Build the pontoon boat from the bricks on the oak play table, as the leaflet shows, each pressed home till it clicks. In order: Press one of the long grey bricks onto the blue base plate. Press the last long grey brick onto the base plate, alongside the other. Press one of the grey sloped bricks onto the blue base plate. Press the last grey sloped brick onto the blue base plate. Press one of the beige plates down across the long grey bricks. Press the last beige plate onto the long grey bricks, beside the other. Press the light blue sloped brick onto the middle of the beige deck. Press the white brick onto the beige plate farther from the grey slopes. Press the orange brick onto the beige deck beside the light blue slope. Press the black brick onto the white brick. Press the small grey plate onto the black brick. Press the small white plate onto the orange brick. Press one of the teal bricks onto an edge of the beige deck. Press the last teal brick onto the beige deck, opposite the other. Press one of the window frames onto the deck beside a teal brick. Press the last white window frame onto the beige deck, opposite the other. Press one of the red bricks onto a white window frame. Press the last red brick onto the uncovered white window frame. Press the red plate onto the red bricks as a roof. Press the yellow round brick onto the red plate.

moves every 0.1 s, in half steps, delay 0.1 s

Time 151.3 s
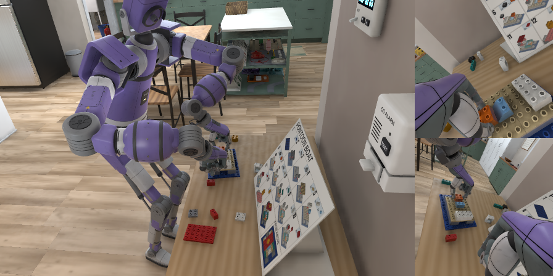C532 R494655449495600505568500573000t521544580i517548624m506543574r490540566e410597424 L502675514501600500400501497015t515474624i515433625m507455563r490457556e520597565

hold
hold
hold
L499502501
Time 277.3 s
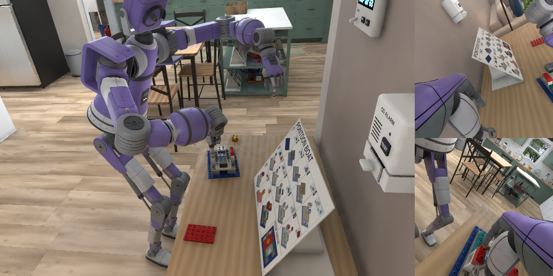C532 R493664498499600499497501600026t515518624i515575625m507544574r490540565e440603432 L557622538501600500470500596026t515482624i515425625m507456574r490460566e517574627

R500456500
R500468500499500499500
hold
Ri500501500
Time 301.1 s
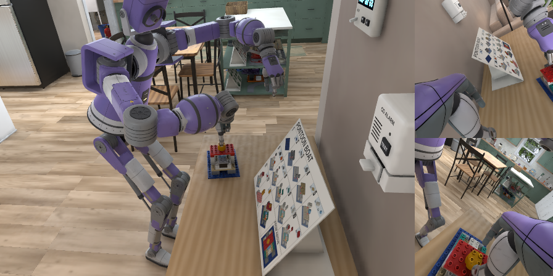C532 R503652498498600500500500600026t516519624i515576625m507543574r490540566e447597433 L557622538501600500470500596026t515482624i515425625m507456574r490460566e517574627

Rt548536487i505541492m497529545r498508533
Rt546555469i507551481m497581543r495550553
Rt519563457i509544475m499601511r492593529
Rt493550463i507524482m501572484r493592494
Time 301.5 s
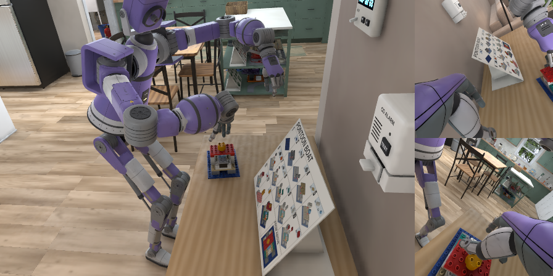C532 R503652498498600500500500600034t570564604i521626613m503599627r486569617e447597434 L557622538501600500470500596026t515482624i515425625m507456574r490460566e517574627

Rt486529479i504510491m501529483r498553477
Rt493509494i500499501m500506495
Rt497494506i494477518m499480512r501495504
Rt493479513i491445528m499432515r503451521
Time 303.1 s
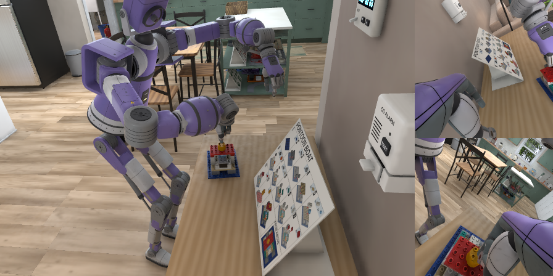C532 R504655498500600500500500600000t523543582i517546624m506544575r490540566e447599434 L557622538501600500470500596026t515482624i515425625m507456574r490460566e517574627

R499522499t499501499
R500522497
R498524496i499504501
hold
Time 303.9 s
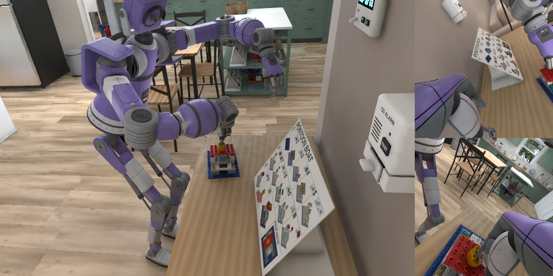C532 R504656498500600500500500600000t521544581i517547624m506544575r490540566e447600434 L556622538501600500470500596026t515482624i515425625m507456574r490460566e517574627

R500478500e501484496
R500474503i500499500e503482497
R500480503
hold
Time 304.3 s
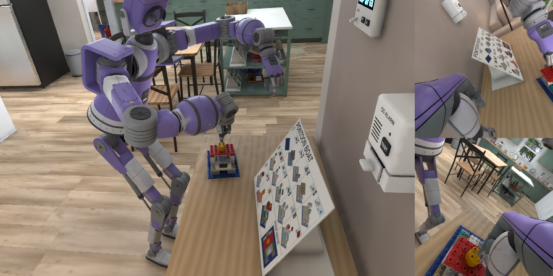C532 R504652498500600499500501600000t521544581i517548625m506544575r490540566e447597433 L556622538501600500470500596026t515482624i515425625m507456574r490460566e517574627

R500498500
hold
hold
R497488500
R494476500
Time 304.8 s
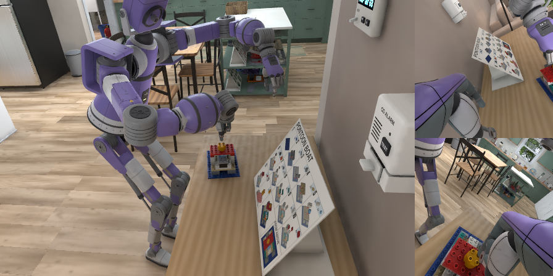C532 R504651498500600499500501600000t521544581i517548625m506544575r490540566e447596433 L557622538501600500470500596026t515482624i515425625m507456574r490460566e517574627

R489464500
R485454502
R469444504
R455440505
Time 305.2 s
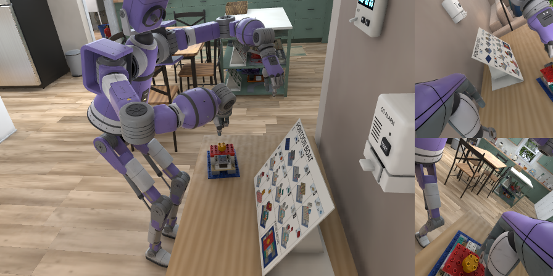C532 R501643498500600499500501600000t521544581i517548625m506544575r490540566e444593431 L557622538501600500470500596026t515482624i515425625m507456574r490460566e517574627

R454446506e472470483
R462458506
R472468504
R482480502
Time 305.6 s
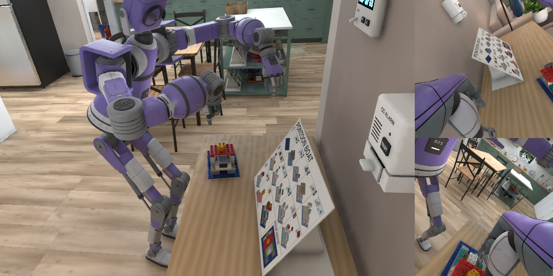C532 R492632500500600499500501600000t521544581i517548625m506544575r490540566e439588428 L556622538501600500470500596026t515482624i515425625m507456574r490460566e517574627

R490490502
hold
R500500500
hold
hold
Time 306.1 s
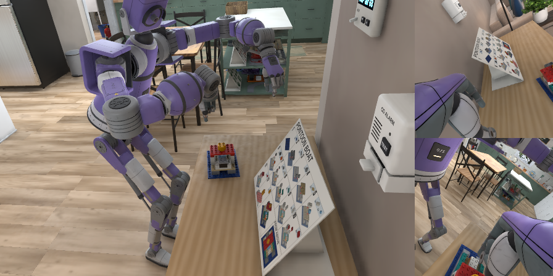C532 R490630500500600499500501600000t521544581i517548625m506544575r490540566e439587428 L557622538501600500470500596026t515482624i515425625m507456574r490460566e517574627

Rt499500507i499508502m500500503r500500501
Rt498492529i499523504m500502519r500498513
Rt495467542i500543502m498523541r499510539
Rt495449532i503541499m498555544r497547552
Rt497456513i505532496m499551527r498564538
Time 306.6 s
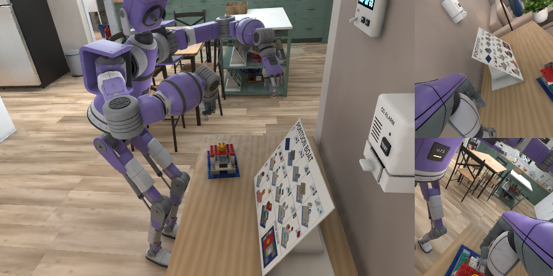C532 R490630500500600499500501600029t518525619i516582629m504556609r489543597e439587428 L557622538501600500470500596026t515482624i515425625m507456574r490460566e517574627

Ri504517496m501533507r499553513
Rt500490498m500515500r500519500
Rm500509500r500508498
hold
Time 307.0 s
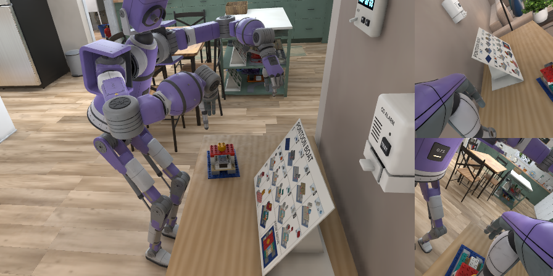C532 R490630500500600499500501600096t516490624i521605624m504603626r487602623e439587428 L557622538501600500470500596026t515482624i515425625m507456574r490460566e517574627

hold
hold
hold
hold
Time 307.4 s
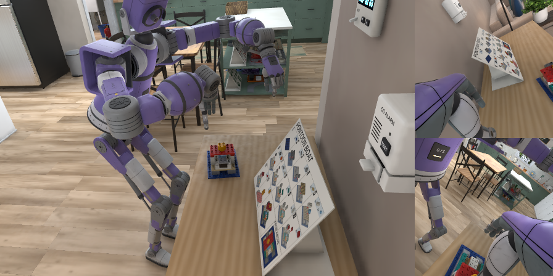C532 R490630500500600499500501600096t516488623i521606624m504606626r487606622e439587428 L557622538501600500470500596026t515482624i515425625m507456574r490460566e517574627

hold
hold
hold
hold
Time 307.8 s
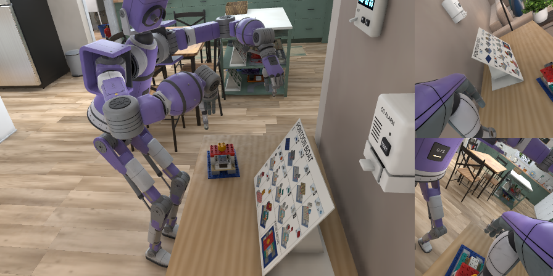C532 R490630500500600499500501600096t516488623i521606624m504606626r487606622e439587428 L557622538501600500470500596026t515482624i515425625m507456574r490460566e517574627

hold
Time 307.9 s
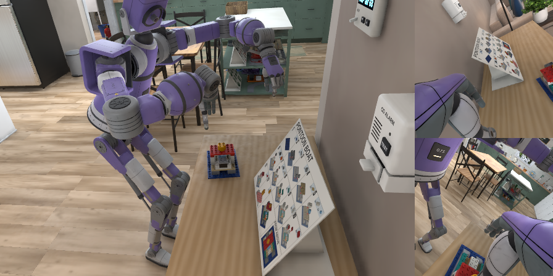C532 R490630500500600499500501600096t516488623i521606624m504606626r487606622e439587428 L557622538501600500470500596026t515482624i515425625m507456574r490460566e517574627

hold
hold
hold
hold
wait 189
done
